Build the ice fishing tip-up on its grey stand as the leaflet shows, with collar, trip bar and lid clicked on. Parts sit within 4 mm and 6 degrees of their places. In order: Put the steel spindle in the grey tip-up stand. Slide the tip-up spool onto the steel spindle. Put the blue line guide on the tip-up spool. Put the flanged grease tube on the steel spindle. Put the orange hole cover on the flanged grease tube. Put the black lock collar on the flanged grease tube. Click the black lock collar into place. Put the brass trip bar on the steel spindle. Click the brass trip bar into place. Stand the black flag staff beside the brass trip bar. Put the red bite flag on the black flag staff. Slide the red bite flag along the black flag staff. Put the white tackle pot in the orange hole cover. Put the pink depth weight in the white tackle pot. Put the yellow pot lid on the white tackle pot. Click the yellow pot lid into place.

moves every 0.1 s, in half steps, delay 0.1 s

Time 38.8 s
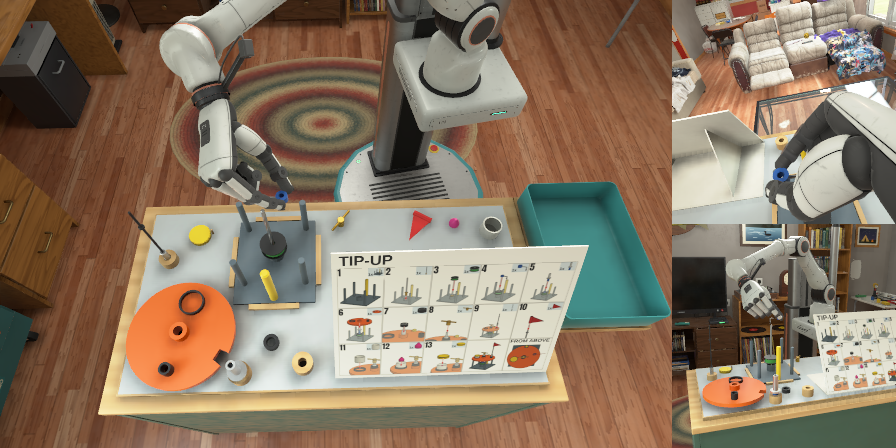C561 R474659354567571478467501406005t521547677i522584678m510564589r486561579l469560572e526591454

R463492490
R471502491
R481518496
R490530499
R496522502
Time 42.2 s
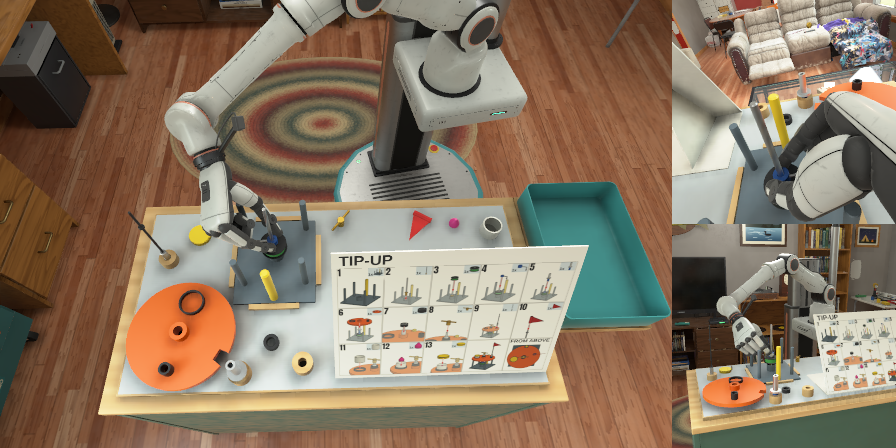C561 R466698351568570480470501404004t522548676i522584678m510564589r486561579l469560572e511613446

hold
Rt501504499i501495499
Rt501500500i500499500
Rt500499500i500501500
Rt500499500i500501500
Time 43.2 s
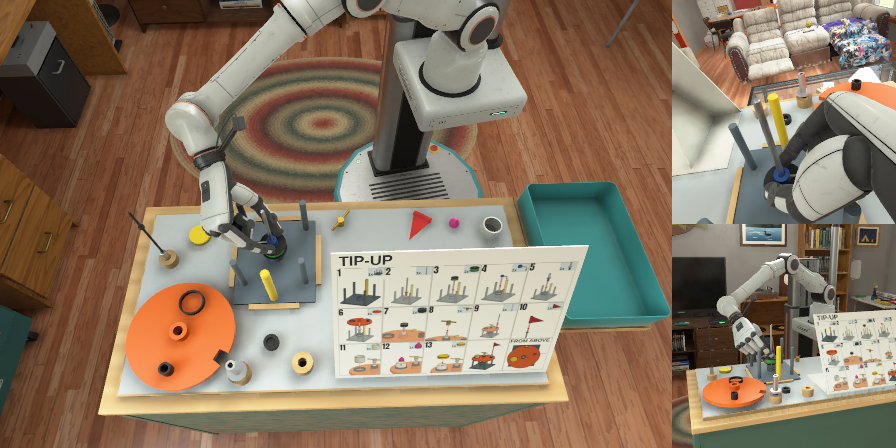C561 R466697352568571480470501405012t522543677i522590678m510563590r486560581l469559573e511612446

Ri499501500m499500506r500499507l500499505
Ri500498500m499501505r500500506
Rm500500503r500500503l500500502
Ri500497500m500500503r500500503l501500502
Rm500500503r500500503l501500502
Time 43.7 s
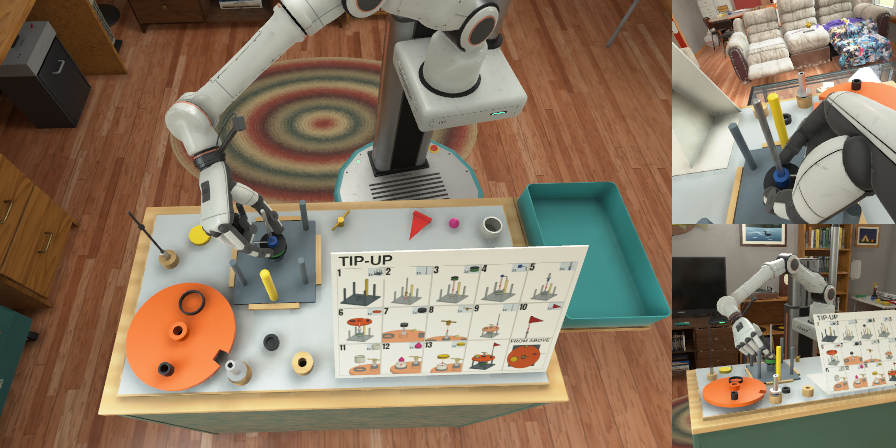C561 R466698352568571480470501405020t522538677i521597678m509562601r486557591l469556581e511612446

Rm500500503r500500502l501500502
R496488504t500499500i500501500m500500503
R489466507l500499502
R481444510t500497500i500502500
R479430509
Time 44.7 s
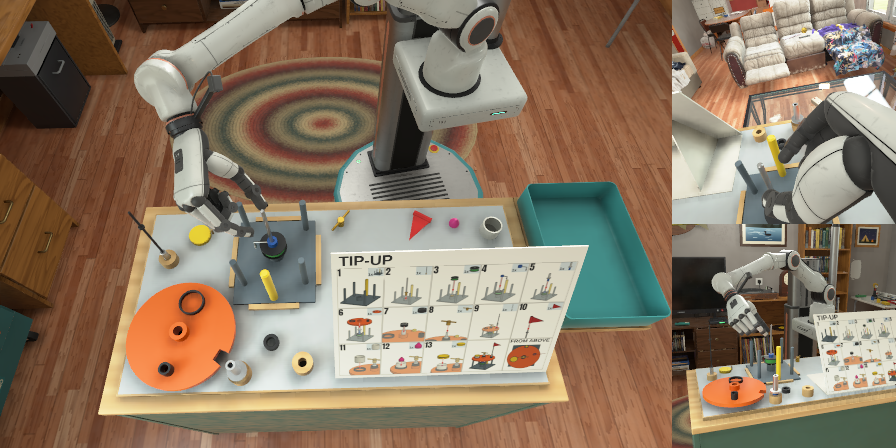C561 R460671351567572480468503405023t521535676i522598678m509562605r486557594l470555585e513607448

R494444462511514505500
R492464453511518505500
R490478449509520505500
R490488445507522505500
R489496443507524507500
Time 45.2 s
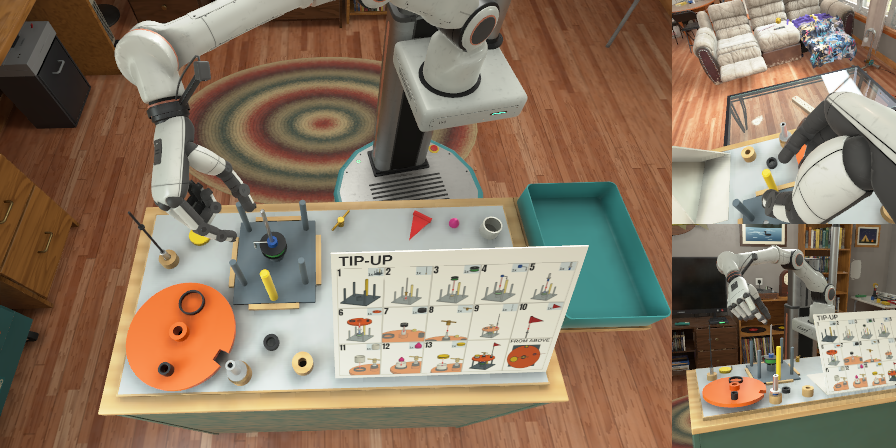C561 R457657339561576478455511411023t521535676i522598678m509562605r486557594l470555585e516607443

R491500439505524507500
R491500439503524508500
R490502435499526508500
R490504435497528508500
R492508434495528507500
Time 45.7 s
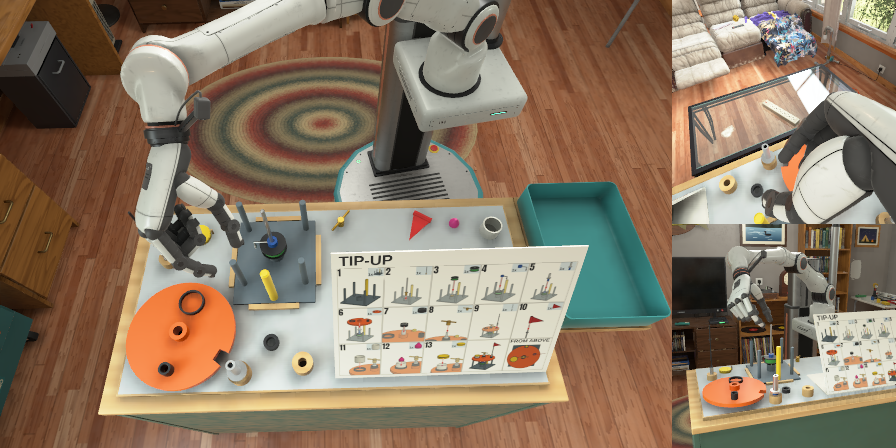C561 R452656321551580470436512424023t521535676i522598678m509562605r486557594l470555585e518611436

R494516432493528507500
R495532438493526507500
R496546446491522507500
R497566456491518505500
R500586470492514503500
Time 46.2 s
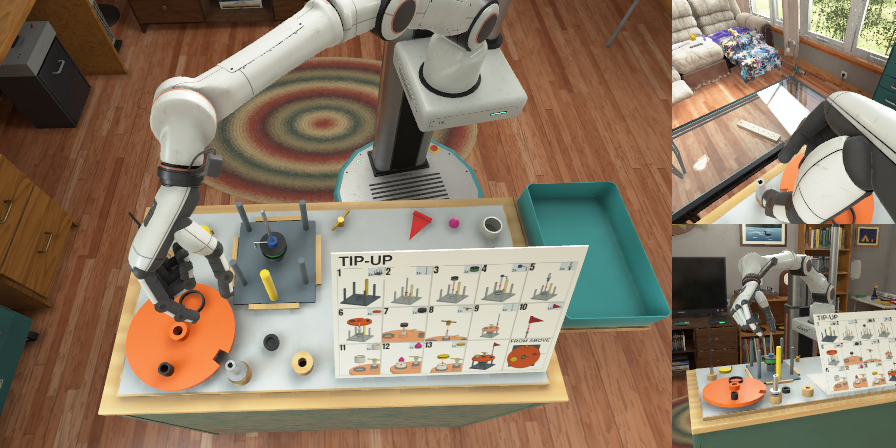C561 R449662302539581456420506440023t521535676i522598678m509562605r486557594l470555585e522613429

R503602477494510503500
R504606483494508503500
R508594485496506502500
R515570486498504502500
R513544490
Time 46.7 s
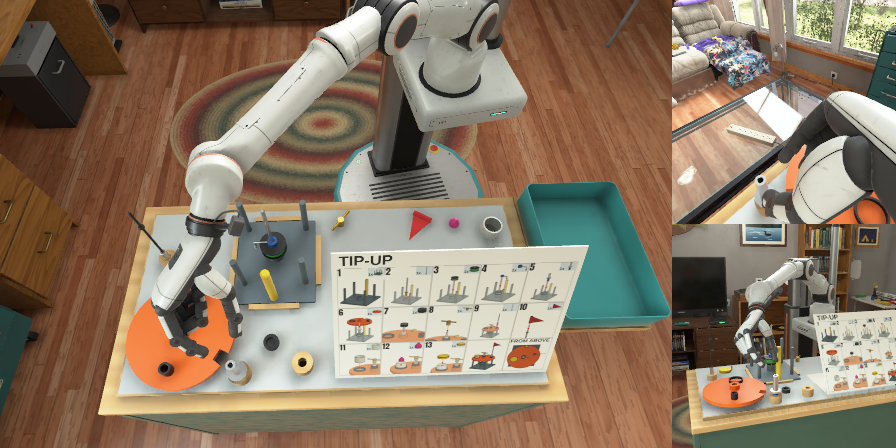C561 R448686294534579449416502447023t521535676i522598678m509562605r486557594l470555585e523618425

R508522499
hold
hold
hold
R509516493
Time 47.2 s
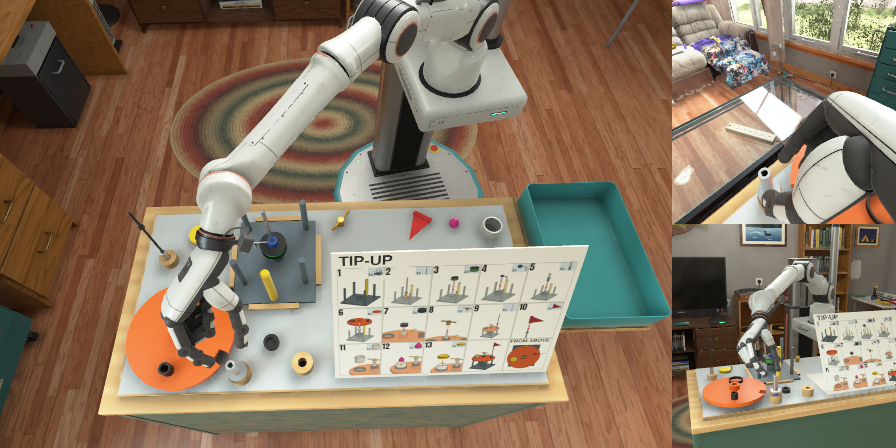C561 R449692292533579449415501447023t521535676i522598678m509562605r486557594l470555585e523620423

R516532482
R520538482
R517528488
R510514499
hold
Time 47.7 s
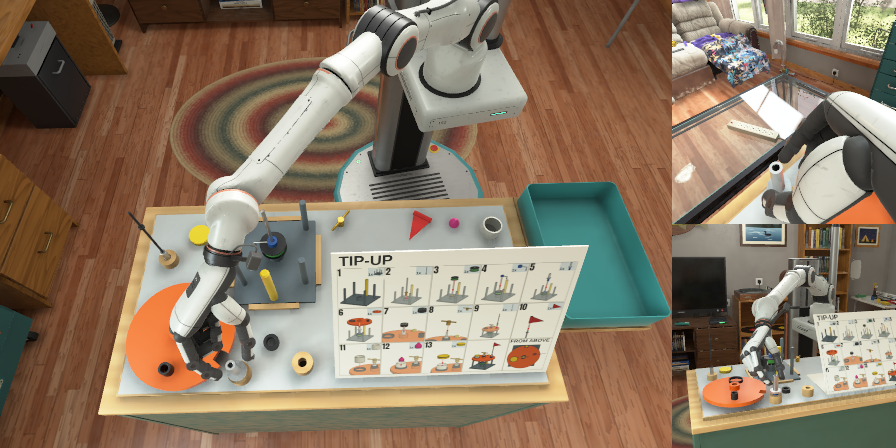C561 R452698287533579449415501447023t521535676i522598678m509562605r486557594l470555585e523625420

hold
R505500505t500503500i500498500
Rt500508500i500492500
Rt500502500i500499500
Rt500507499i500493499m500500498r500500498l500501498
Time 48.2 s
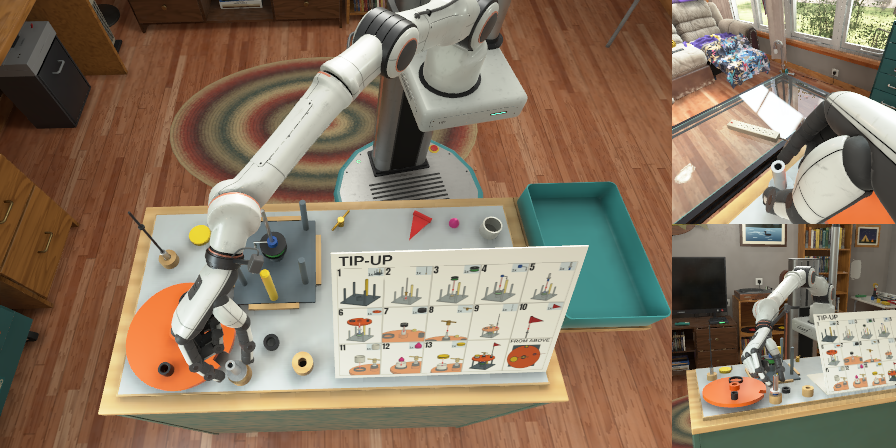C561 R452699287533579449415501447016t522540677i522593678m509562605r486557594l470555585e523626420

Rt500503500i500496500m499500500r499500500l500501500
Rm500500501r500500501l500500501
Rt500498500i500501500m500500501r500500501
Rt500506498i500493498m500500498r500500498l500500499
Rt500501500i500498500m499500500r500500499l501500500
Rt500502500i500498500m499500500l501500500
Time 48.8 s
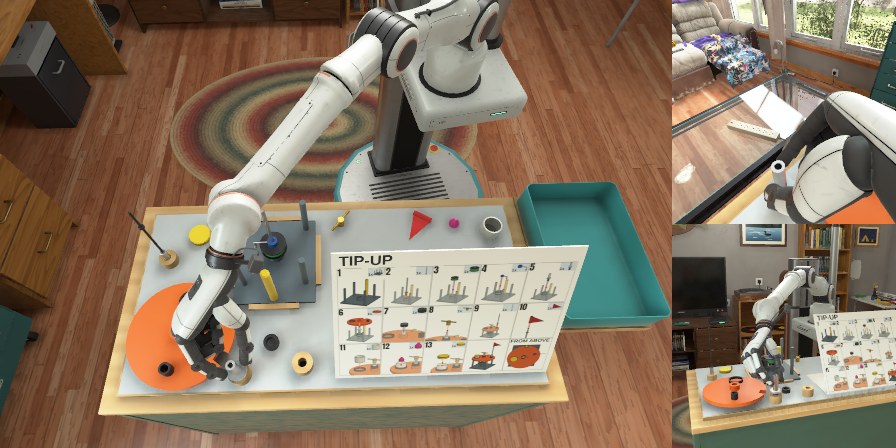C561 R452699287533579449415501447010t522544676i522588677m509562605r486557594l470556584e523626420

Rt501507498i501493498m500500497r500501497l500500497
Rt500499501i499501501m501500501r500500501l500500501
Rt500499500i500500501m500500501r500500501l500500501
Rt500505499i500494498m500500498r500500498l501500499
Rt501515496i502484495m500500495r500500496l501501496
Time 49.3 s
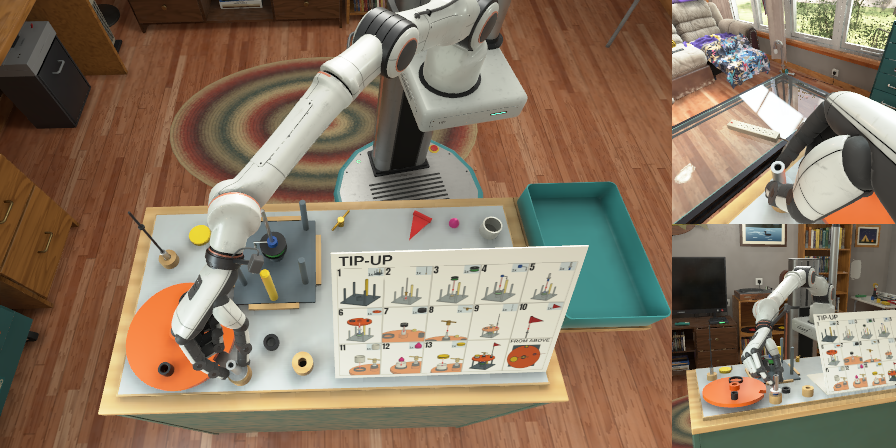C561 R452699287533579449415501447007t522546676i522587678m509562604r486557593l470556584e523626420

Rt501515496i502485495m500500495r500500496
Ri502487496m500500496r500500496l501501496
Rm500500496r500500496
Rt502514496m500500496r500501496l500501497
Ri502487496m500500496r500501496l500501497
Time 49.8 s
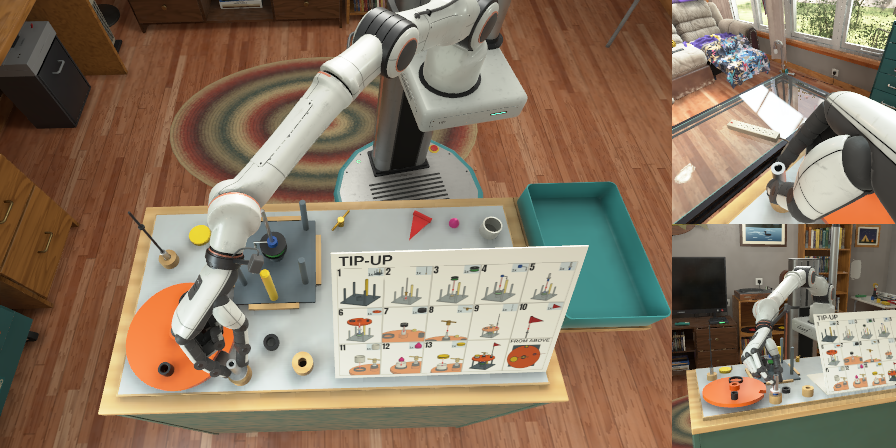C561 R452699287533579449415501447001t521549675i523582677m509562597r486557586l470557578e523626420

Rm500500496r500501496l500501497
R505496507m500500496r499501496l500501497
R505474507m500501496l500501497
R503450508m500501497r499502498
R503434510
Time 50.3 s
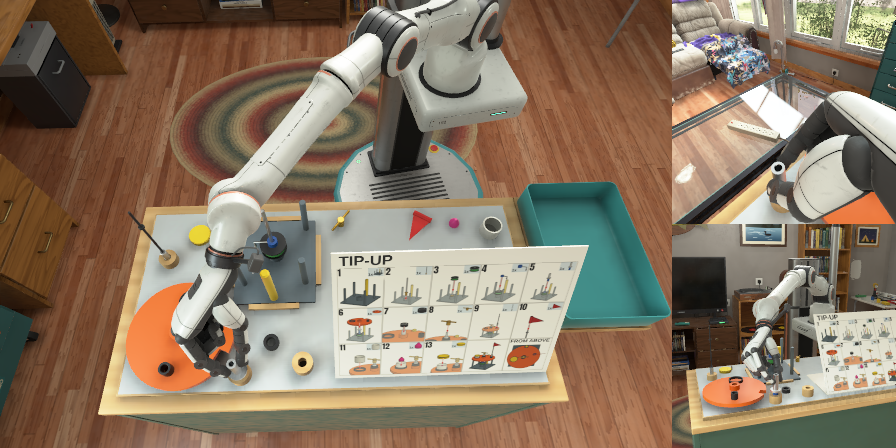C561 R452697287533579449415501448001t521549675i523582677m509563591r486559581l469559573e524625420

R505434511
R506446519
R507464529
R509470539
R512466547
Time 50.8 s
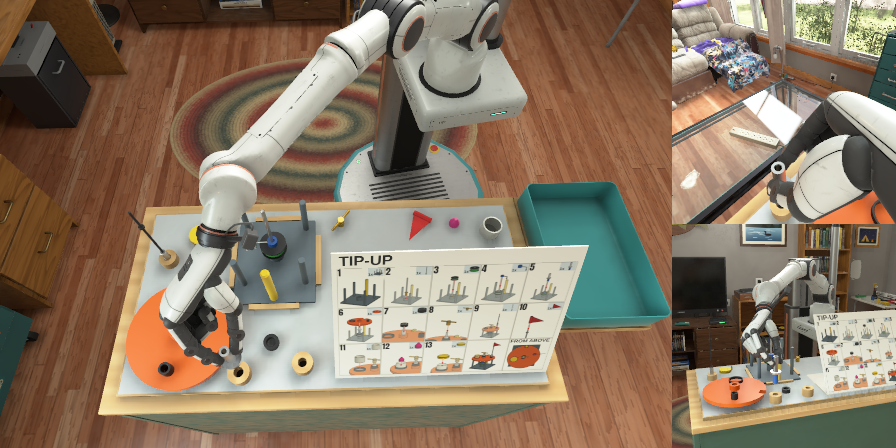C561 R453682290532579449415501448002t521550675i523582677m509563590r485560580l469559572e526616424

R513464557
R513460563
R514456569
R515454573
R515448581
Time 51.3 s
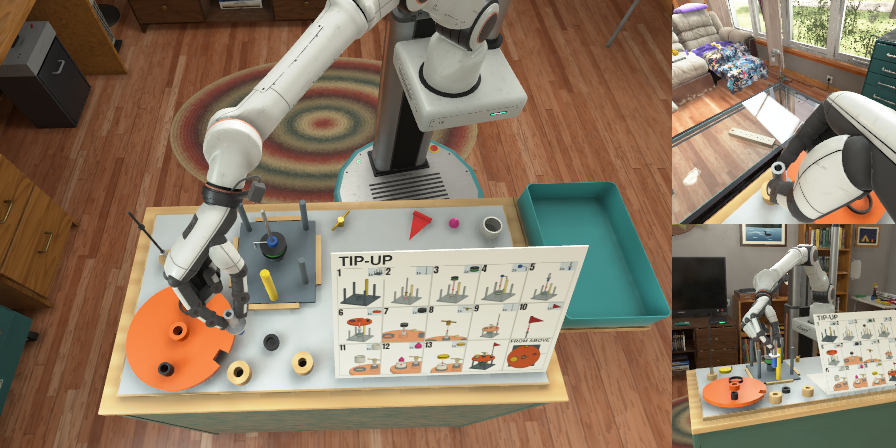C561 R456670306532579448414500448002t521550675i523582677m509563590r485560580l469559572e533596437

R518444586
R519442590
R519440594
R519438596
R519440592
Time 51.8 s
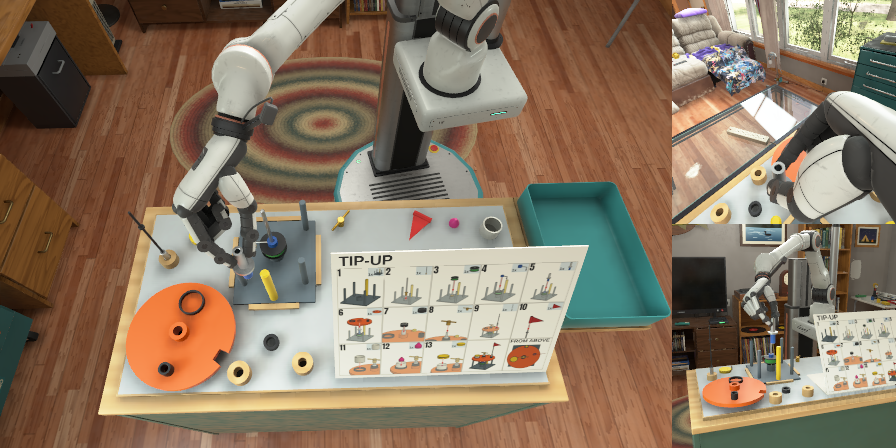C561 R460656327531579447414500448002t521550675i523582677m509563590r485560580l469559572e541582451

R519442590504498498500
R516448585
R512462565
R507482545
R505512526
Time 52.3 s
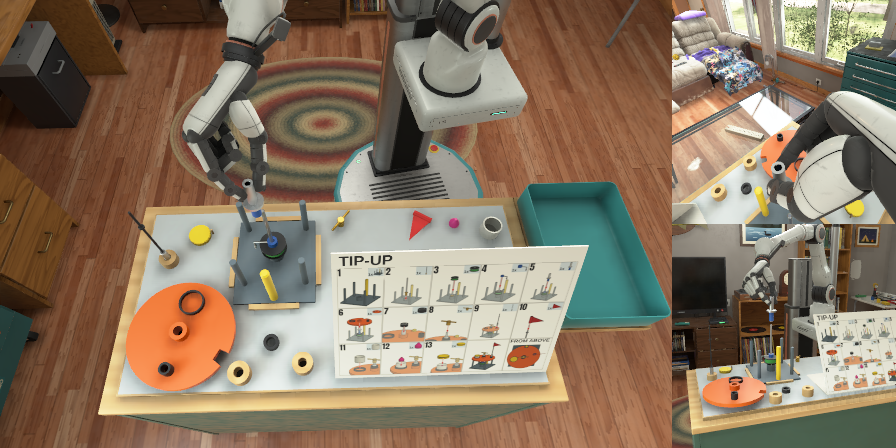C561 R465642348532579448414500449002t521550675i523582677m509563590r485560580l469559572e553573465

R504530514t503514496m500501499r500501499
R503526508
hold
hold
hold
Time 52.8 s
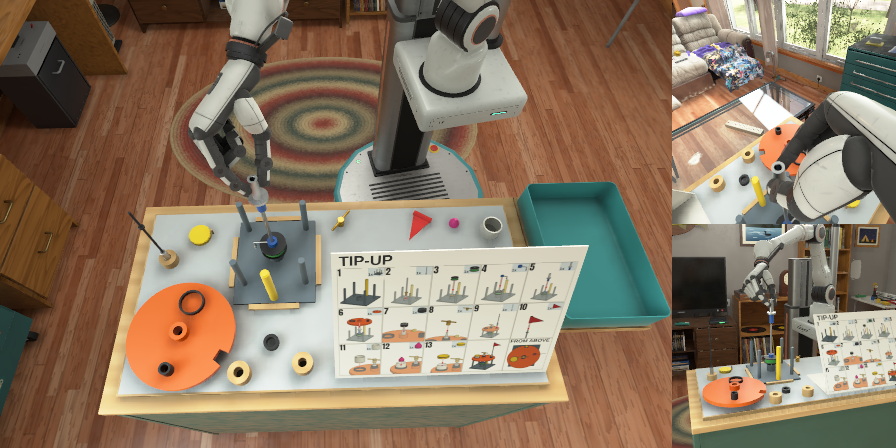C561 R465646352533579449415501448002t521550675i522583677m509564589r486561580l469559572e553573466

R501504506
R499510506500500502500
R499514506
R500514504498500500500
R502512504
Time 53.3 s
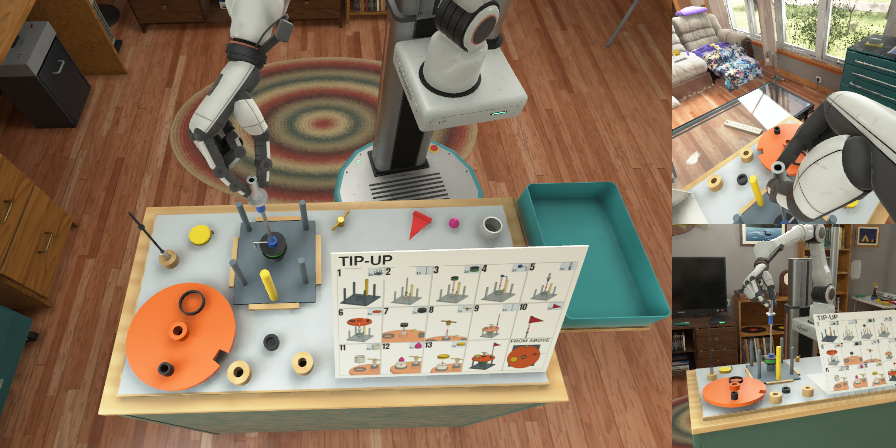C561 R465647352532580449415501448002t521550675i522583677m509564589r486561580l469559572e553573466

R503512506
hold
hold
hold
R500528504
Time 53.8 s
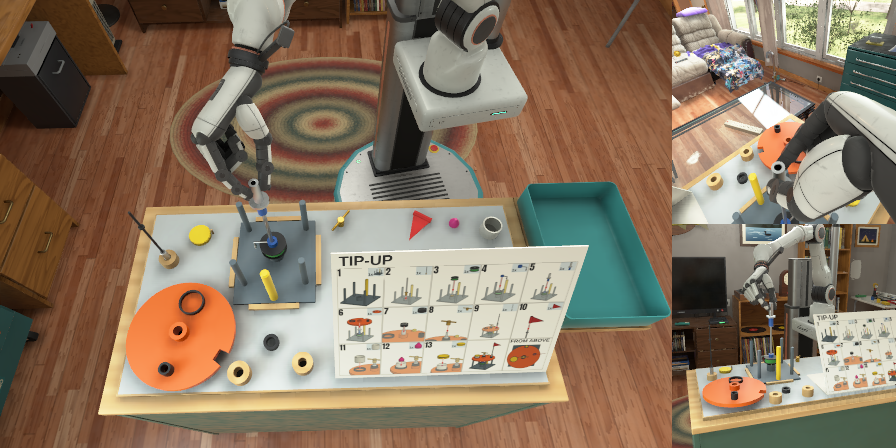C561 R465649352532579448415501448002t521550675i522583677m509564589r486561580l469559572e553573465

R500560504
R502586502
R502592504
R503590506
R501582506
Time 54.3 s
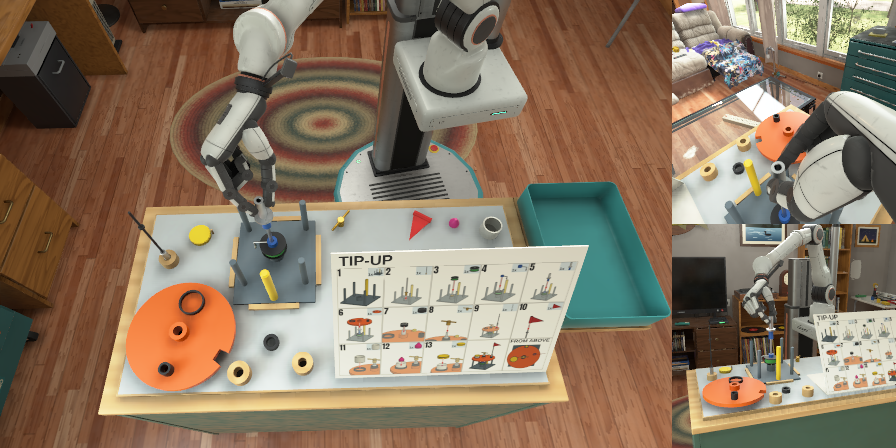C561 R465668352533579449415501447002t522550675i522583677m509564589r486561580l469559572e547576462

R500560504
R502538504
R502516504
R502506504
hold
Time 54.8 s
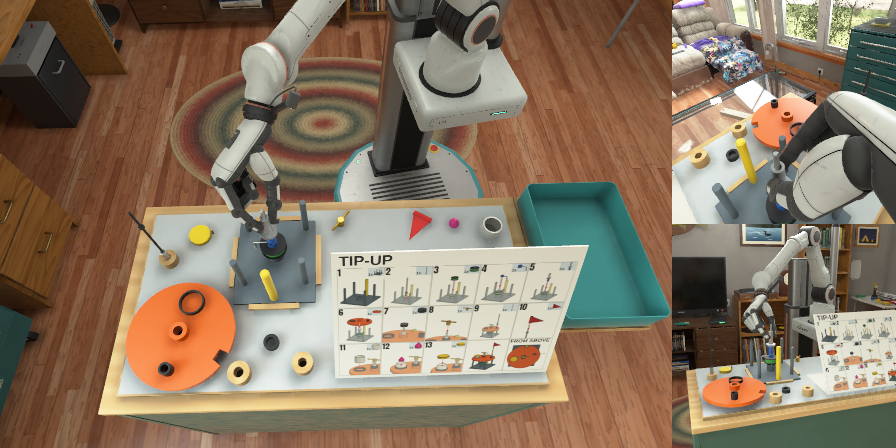C561 R465679352532579448415500448002t522550675i523583677m509564589r486561580l469559572e544578459

hold
Rt502510497i502490496
Rt501503499i501496499
Rt500499500i500501500
Ri499501500
Rt499499500i499502500
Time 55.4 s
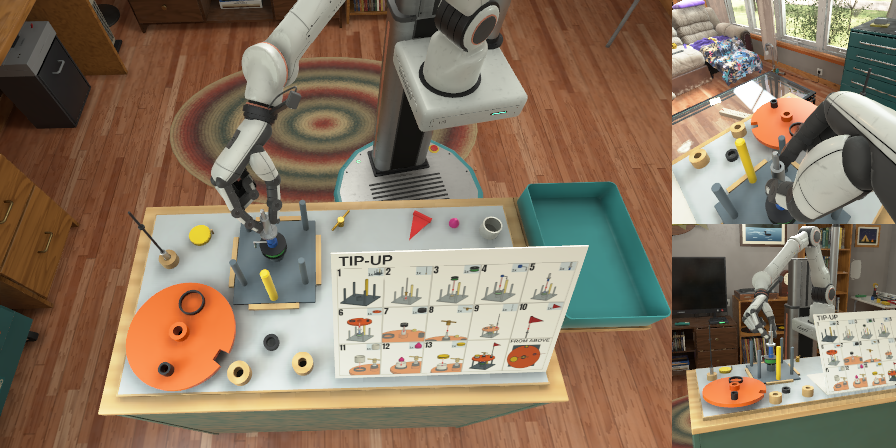C561 R465679352532579448415500448004t523548676i523583678m509564589r486561580l469559572e544578459

Rt499498500i499502500
Rt499494500i499506500m500499502r500499502l500499502
Rt499494500i499506500m500500503r500496504
Rt500496501m500500507r500498508l501497507
Rt500498501i500502501m499498511r500499506l501498505
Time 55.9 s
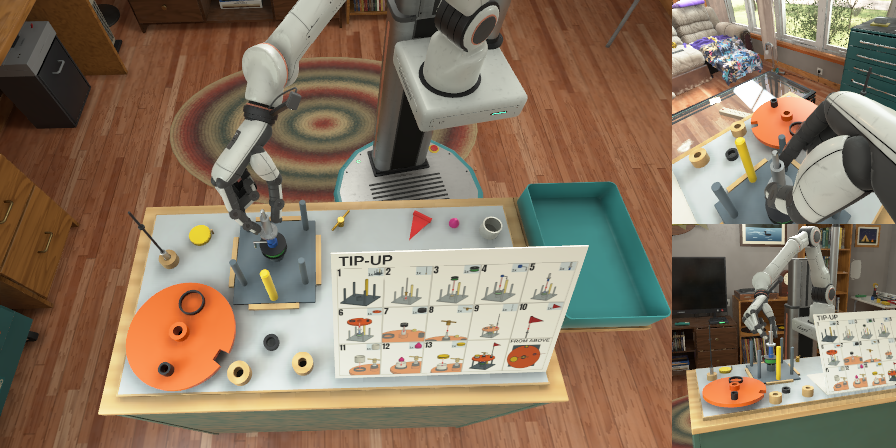C561 R465679352532579448415501448013t521542676i521591678m509564591r486558583l469558574e544578459

Rr500500504
Rt500499500m499501505r500500503l501500502
Ri500500499m500500503r500500503l501500502
Rm500500503r500500503l500500502
Rr500500503l500500502
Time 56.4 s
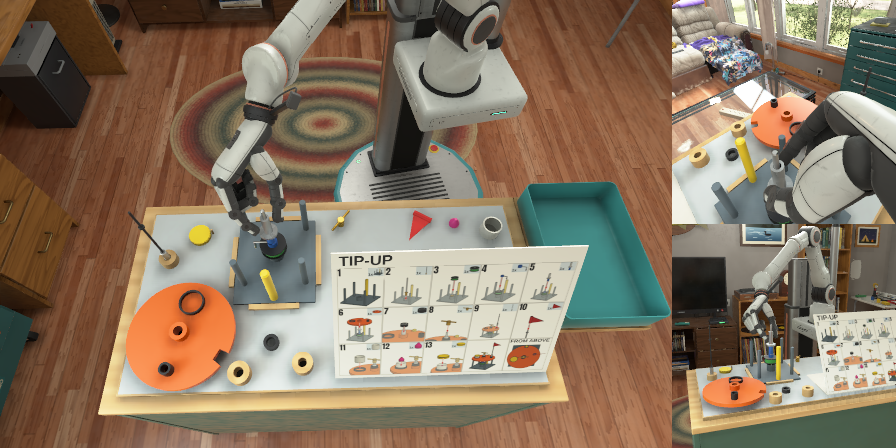C561 R465679352532579448415501448015t521540676i522592678m509562603r486558590l470556581e544578459

R500496504t500498500i499502500m500500502r500500503l500500502
R497478510l501500502
R494456517t500496500i499504500l501500502
R490440521t500492500i500509500
R488438520502502500500t500491500i500509500
